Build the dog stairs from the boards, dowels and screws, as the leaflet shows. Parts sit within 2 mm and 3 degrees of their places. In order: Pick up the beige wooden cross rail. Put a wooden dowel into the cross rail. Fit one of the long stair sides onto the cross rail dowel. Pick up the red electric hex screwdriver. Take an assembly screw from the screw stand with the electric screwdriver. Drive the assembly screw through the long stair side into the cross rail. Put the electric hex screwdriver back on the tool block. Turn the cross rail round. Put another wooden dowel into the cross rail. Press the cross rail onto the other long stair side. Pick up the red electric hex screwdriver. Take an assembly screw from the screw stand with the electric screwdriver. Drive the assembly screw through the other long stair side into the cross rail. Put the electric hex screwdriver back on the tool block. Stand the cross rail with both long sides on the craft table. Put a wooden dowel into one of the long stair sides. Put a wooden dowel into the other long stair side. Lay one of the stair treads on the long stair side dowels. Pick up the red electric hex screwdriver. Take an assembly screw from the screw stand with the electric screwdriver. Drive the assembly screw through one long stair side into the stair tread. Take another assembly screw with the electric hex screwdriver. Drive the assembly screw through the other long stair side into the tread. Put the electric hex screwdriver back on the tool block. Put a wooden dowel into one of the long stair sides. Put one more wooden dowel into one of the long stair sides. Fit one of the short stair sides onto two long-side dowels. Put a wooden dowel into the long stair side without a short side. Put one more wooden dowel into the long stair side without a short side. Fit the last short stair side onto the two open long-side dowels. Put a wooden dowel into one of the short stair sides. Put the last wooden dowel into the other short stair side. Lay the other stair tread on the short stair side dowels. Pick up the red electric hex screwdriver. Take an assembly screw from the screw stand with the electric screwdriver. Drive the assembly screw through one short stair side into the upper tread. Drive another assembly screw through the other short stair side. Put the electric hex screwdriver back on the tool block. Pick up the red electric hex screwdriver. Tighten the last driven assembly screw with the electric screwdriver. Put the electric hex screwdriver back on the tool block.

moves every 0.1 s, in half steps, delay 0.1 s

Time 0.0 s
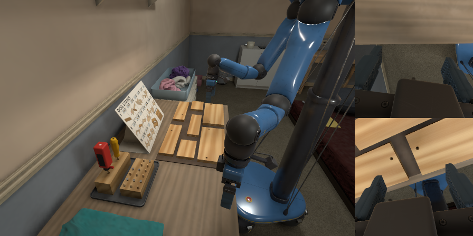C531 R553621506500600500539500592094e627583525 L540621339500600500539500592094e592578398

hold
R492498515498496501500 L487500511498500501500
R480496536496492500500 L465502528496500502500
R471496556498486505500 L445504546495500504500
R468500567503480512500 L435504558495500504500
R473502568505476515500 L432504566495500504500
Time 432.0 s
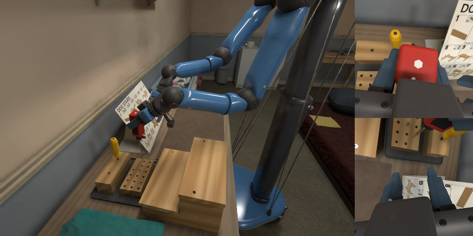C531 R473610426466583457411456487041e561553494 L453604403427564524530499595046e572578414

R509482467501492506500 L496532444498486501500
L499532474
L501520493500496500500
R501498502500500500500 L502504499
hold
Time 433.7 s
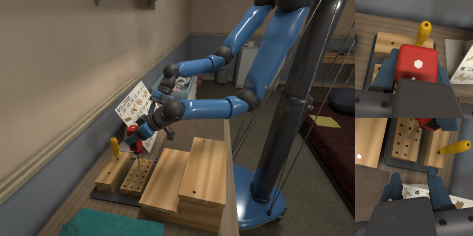C531 R474608422465583456413454484041e561552492 L454610393425564518523500597046e572577413

L509518487
L505518496
L502516499
L503514501
L502510499
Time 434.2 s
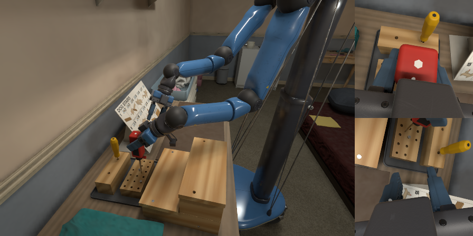C531 R474608422465583456413454484041e561552492 L456616391425564518523499597046e573578412

L502510499
L501514502
L501516502
L500516500499502498500
hold
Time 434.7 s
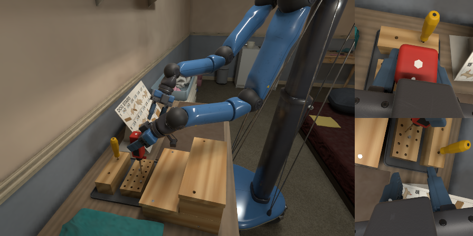C531 R475608422465582456413454484041e561552492 L456616391425563519524500597046e573578412

hold
hold
hold
hold
L503504501
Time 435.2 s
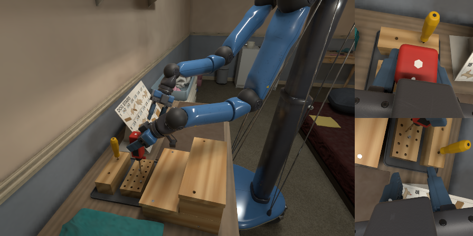C531 R474608422465582456413454484041e561552492 L456616391424563519524500597046e573578412

L503494501
L500482500
L500472500
L503478501
L503490501
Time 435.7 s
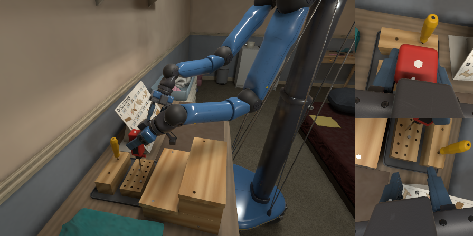C531 R474608422465583456413454483041e561552492 L456613391425564519524500597046e573578412

hold
hold
hold
hold
L500498500
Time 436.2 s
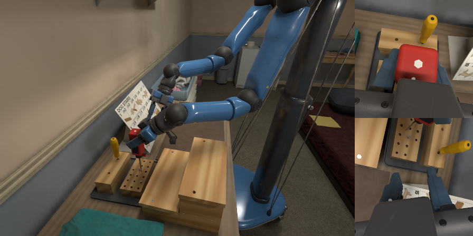C531 R474608422465583456413454484041e561552492 L456612391425564519524500597046e573578412

L501498502
hold
hold
hold
L497498504
L495498507
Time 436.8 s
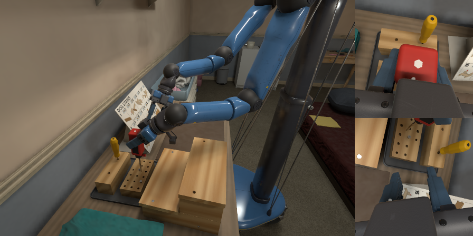C531 R474608422465583456413454484041e561552492 L456612391425564519524500597046e572578412

L494498510
L496500511
L496500511
L496498511
L496498511
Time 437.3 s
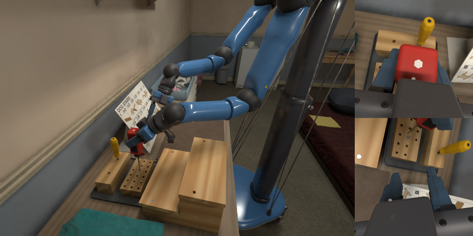C531 R474608422465583456413454484041e561552492 L454613393425564519524500597046e572577413

L495500509
L496502506
L499504503
L501506502
L503508501
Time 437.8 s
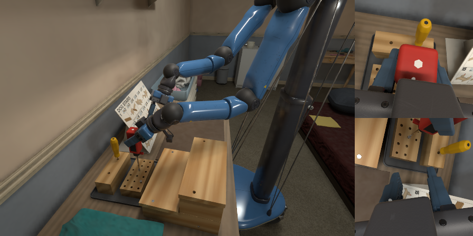C531 R474608422465583456413454484041e561552492 L452613395425564519524500597046e571577413

hold
hold
L500504500
hold
hold
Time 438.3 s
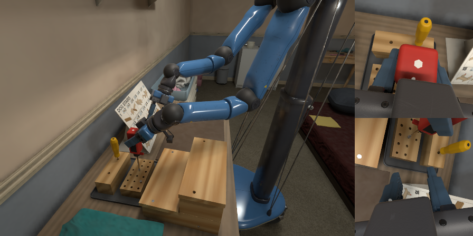C531 R474608422465583456413454484041e561552492 L453614395425563519524500597046e571577413

hold
hold
hold
hold
hold
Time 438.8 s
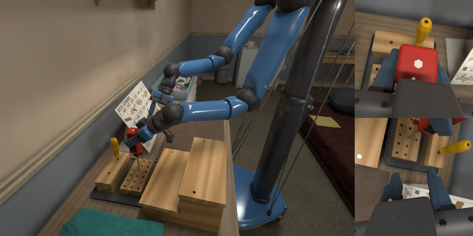C531 R474608422465583456413454484041e561552492 L453614395425563518524500597046e571577413

hold
hold
hold
hold
hold
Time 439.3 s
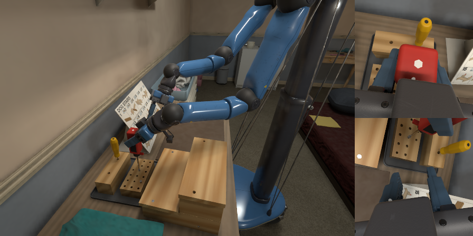C531 R474608422465583456413454484041e561552492 L453614395425563518524500597046e571577413

hold
hold
hold
hold
hold
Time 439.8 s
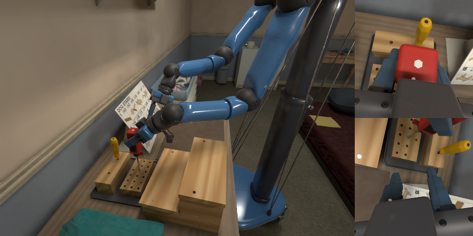C531 R474608422465583456413454484041e561552492 L453614395425564518524500597046e571577413

hold
hold
hold
hold
hold
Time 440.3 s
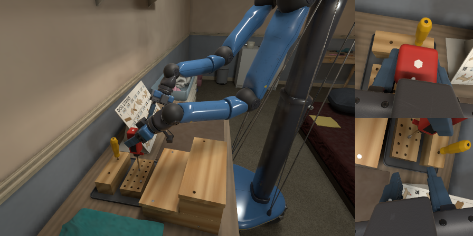C531 R474608422465583456413454484041e561552492 L453614395425563518524500597046e571577413

hold
hold
hold
L500496500
L500488500
